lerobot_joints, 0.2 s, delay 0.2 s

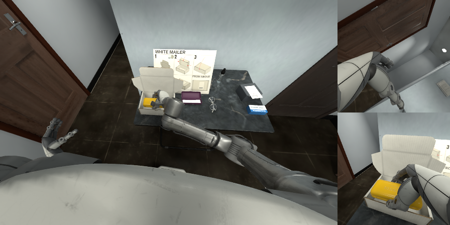R joints 32 12 -66 104 -4 -63 91, 533 169 126, 6 55 -83, 99 7 12, 49, tips 13 17 134, 26 82 135, 7 82 135, -10 82 131. L joints -47 15 16 116 25 23 97, 282 547 186, 94 -29 17, -29 -96 -4, 104, tips 9 10 133, 25 -112 135, 7 -113 135, -11 -113 131. Torso joints 766. Base. Camera 120 13 700, 52 8 -85, 16 -99 0
{"right_j1.pos": 32.0, "right_j2.pos": 11.9, "right_j3.pos": -65.8, "right_j4.pos": 104.5, "right_j5.pos": -4.1, "right_j6.pos": -63.5, "right_j7.pos": 90.9, "right_grip.pos": 47, "right_thumb_x.pos": 13.1, "right_thumb_y.pos": 17.2, "right_thumb_z.pos": 134.0, "right_index_x.pos": 25.5, "right_index_y.pos": 82.2, "right_index_z.pos": 135.3, "right_middle_x.pos": 6.8, "right_middle_y.pos": 82.4, "right_middle_z.pos": 135.3, "right_ring_x.pos": -10.4, "right_ring_y.pos": 82.1, "right_ring_z.pos": 131.0, "left_j1.pos": -46.8, "left_j2.pos": 14.8, "left_j3.pos": 15.9, "left_j4.pos": 116.2, "left_j5.pos": 25.0, "left_j6.pos": 23.1, "left_j7.pos": 96.7, "left_grip.pos": 100, "left_thumb_x.pos": 8.8, "left_thumb_y.pos": 9.9, "left_thumb_z.pos": 133.1, "left_index_x.pos": 24.9, "left_index_y.pos": -112.5, "left_index_z.pos": 134.8, "left_middle_x.pos": 6.5, "left_middle_y.pos": -112.5, "left_middle_z.pos": 135.3, "left_ring_x.pos": -11.4, "left_ring_y.pos": -113.2, "left_ring_z.pos": 131.3, "t1.pos": 765.9, "forward.pos": 0.0, "left.pos": 0.0, "turn_left.pos": 0.0}

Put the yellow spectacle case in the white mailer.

{"right_j1.pos": 34.2, "right_j2.pos": 10.7, "right_j3.pos": -64.0, "right_j4.pos": 90.9, "right_j5.pos": -2.7, "right_j6.pos": -52.0, "right_j7.pos": 90.9, "right_grip.pos": 33, "right_thumb_x.pos": 15.1, "right_thumb_y.pos": 55.2, "right_thumb_z.pos": 123.0, "right_index_x.pos": 23.7, "right_index_y.pos": 60.4, "right_index_z.pos": 130.3, "right_middle_x.pos": 6.3, "right_middle_y.pos": 69.5, "right_middle_z.pos": 132.0, "right_ring_x.pos": -10.1, "right_ring_y.pos": 75.1, "right_ring_z.pos": 129.4, "left_j1.pos": -46.8, "left_j2.pos": 14.8, "left_j3.pos": 15.9, "left_j4.pos": 116.1, "left_j5.pos": 25.0, "left_j6.pos": 23.2, "left_j7.pos": 96.7, "left_grip.pos": 100, "left_thumb_x.pos": 8.8, "left_thumb_y.pos": 9.9, "left_thumb_z.pos": 133.1, "left_index_x.pos": 24.9, "left_index_y.pos": -112.5, "left_index_z.pos": 134.8, "left_middle_x.pos": 6.5, "left_middle_y.pos": -112.5, "left_middle_z.pos": 135.3, "left_ring_x.pos": -11.4, "left_ring_y.pos": -113.2, "left_ring_z.pos": 131.3, "t1.pos": 766.4, "forward.pos": -0.1, "left.pos": 0.1, "turn_left.pos": 0.0}
